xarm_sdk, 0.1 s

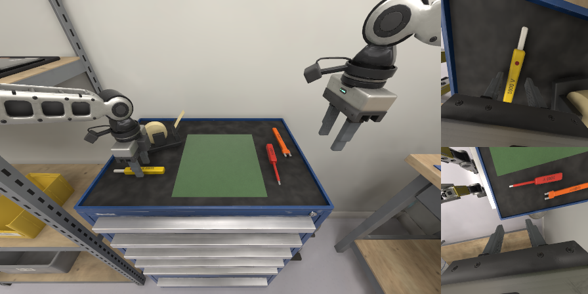R 420 -249 182, 0 0 -100, 100 0 0, 46. L 478 245 24, 0 0 -100, 100 1 0, 46. Base. Head 0 40. Camera 125 0 402, 77 0 -64, 0 -100 0
right.set_servo_cartesian([420.0, -249.5, 182.4, -179.9, 0.2, 90.1])
right.set_gripper_position(357)
left.set_servo_cartesian([478.2, 245.3, 24.1, 179.8, 0.0, 90.7])
left.set_gripper_position(357)
base.move(0.0, 0.0, 0.0)
head.move(0.0, 40.1)

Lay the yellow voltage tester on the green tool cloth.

right.set_servo_cartesian([420.1, -249.3, 182.6, -180.0, 0.2, 90.1])
left.set_servo_cartesian([478.2, 246.3, 22.1, 179.8, 0.0, 90.7])
base.move(0.0, -0.1, 0.0)
